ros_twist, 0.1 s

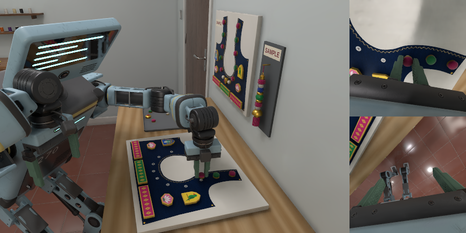R 358 -213 219, 0 0 -100, 0 -100 0, 110. L 646 88 50, 0 0 -100, 87 50 0, 22. Base. Camera 811 -576 590, -33 84 -43, 93 36 -1

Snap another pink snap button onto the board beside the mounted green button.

right_twist: {linear: {x: 0.000, y: 0.000, z: 0.000}, angular: {x: 0.00, y: 0.00, z: 0.00}}
right_gripper: {position: 0.110}
left_twist: {linear: {x: 0.002, y: 0.007, z: -0.039}, angular: {x: 0.00, y: 0.00, z: 0.00}}
left_gripper: {position: 0.000}
cmd_vel: {linear: {x: 0.000, y: 0.000}, angular: {z: 0.00}}
